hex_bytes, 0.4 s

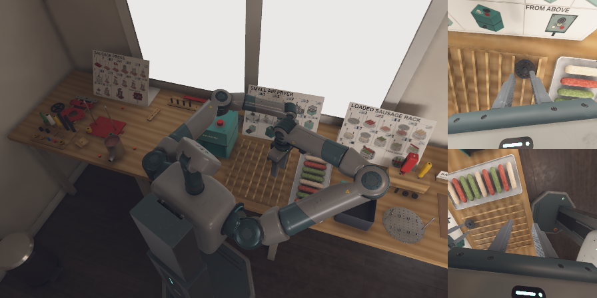R 190 1128 779, 0 100 0, -67 0 -75, 48. L 270 1356 1097, -1 100 -1, 100 1 -8, 36. Base. Camera 1446, -3 78 62, 100 4 0

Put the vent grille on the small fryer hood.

7FC8037FE800800800A0A805825844800800800B87800800800
